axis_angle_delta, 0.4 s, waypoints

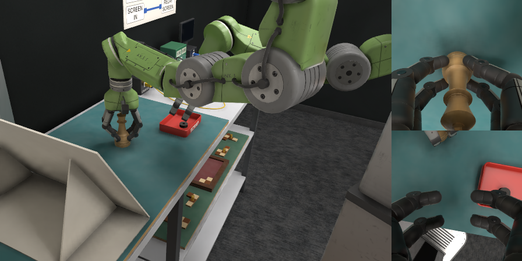R 435 113 924, 30 24 -92, 64 -77 0, 34, tips 18 -25 131, 18 25 131, -18 25 131, -18 -25 130. L 533 248 845, 1 0 -100, 39 92 1, 17, tips 20 15 144, 18 -18 145, -18 -19 145, -18 19 146. Base. Camera -225 635 1352, 65 -58 -50, -63 -77 7

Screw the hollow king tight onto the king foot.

right position: 0.3 0.1 -0.1; rotation: -0.36 0.93 0.01 0.2; gripper: 3.4; thumb: 0.0 0.0 0.0; index: 0.0 0.0 -0.1; middle: 0.0 0.1 0.0; ring: 0.0 0.0 0.0
left position: -0.2 0.0 -2.1; rotation: 0.01 0.04 -1.00 20.2; gripper: 0.2; thumb: -0.2 -2.7 -1.5; index: 0.0 4.3 -2.8; middle: 0.0 4.4 -2.8; ring: 0.0 -4.5 -2.9
base: 0.0 0.0 0.0
